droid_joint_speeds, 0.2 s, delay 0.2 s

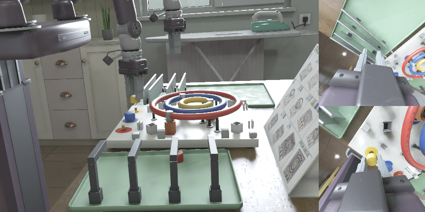R joints -51 51 20 100 -3 10 1, 290 94 89, 0 -1 -100, 80 -60 1, 33. L joints 26 22 40 89 0 29 3, 402 358 200, 0 0 -100, 48 -88 0, 28. Torso joints 780. Base. Camera 572 -1038 383, -17 95 -28, 99 16 -7

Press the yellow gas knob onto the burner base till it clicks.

[0.00, 0.00, 0.00, 0.00, 0.00, 0.00, 0.00, 1.00, 0.00, 0.00, 0.00, 0.00, 0.00, 0.00, 0.00, 0.70, 0.000, 0.000, 0.000, 0.00]
